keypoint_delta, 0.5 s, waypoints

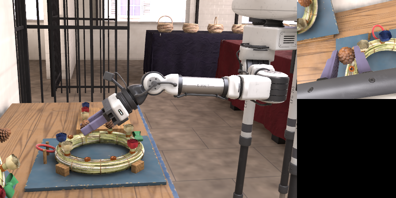R -166 332 930, -82 55 -18, -21 0 98, 32. Base. Camera 482, 1 26 97, 100 -2 0

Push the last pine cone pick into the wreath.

R502552497499500507501500497 B500500500
